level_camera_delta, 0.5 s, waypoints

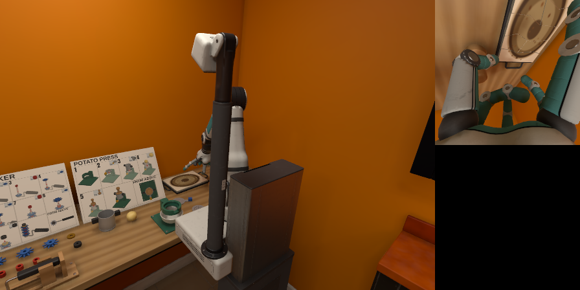R -56 633 1349, -12 90 41, -4 -42 91, 57, tips 0 -38 146, 112 -37 129, 21 29 147, -20 28 147, 20 7 93. Base. Camera 767, 2 34 94, 100 -5 0

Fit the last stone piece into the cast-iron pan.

R512477459509467486499t500500500i500500500m500500500r500500500l500500500
